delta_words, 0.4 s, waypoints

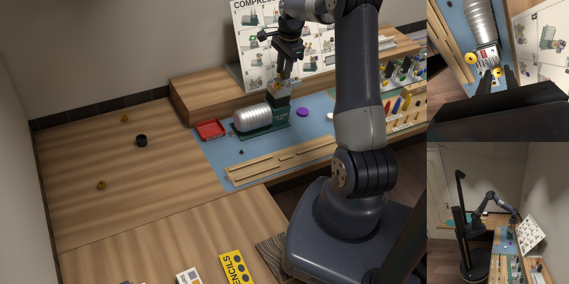R 226 779 1097, -1 100 0, -43 0 90, 29. Base. Camera 964, 0 71 71, 100 -1 0

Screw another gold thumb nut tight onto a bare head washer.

R right 0 ccw 18 close 27 B500500500
